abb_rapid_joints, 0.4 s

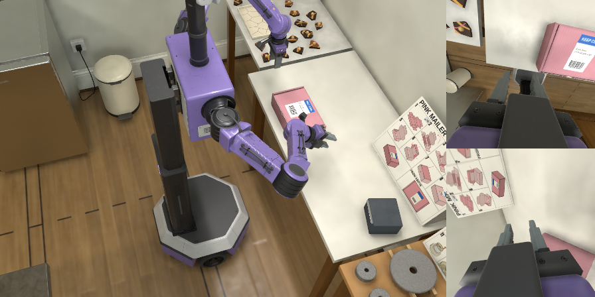R joints 87 67 62 130 -9 70 -13, 515 -233 142, 79 0 -61, -61 0 -79, 36. L joints 138 39 33 118 -46 -67 72, 439 204 204, 0 0 -100, 0 -100 0, 46. Torso joints 831. Base. Camera -202 -1156 1626, 16 56 -82, 96 -29 -1
T_ROB_R: MoveAbsJ [87.4,67.0,61.8,129.6,-9.0,69.5,-13.4], vmax, fine, tool0;
T_ROB_R: g_MoveTo 36.1;
T_ROB_L: MoveAbsJ [138.2,39.0,32.7,118.5,-46.4,-66.9,71.5], vmax, fine, tool0;
T_ROB_L: g_MoveTo 45.8;
Set_torso [831.1];
Set_base [0.0,0.0,0.0];

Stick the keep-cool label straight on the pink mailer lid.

T_ROB_L: MoveAbsJ [138.5,39.1,32.4,118.5,-46.1,-67.3,71.5], vmax, fine, tool0;
Set_base [-0.1,0.0,0.0];
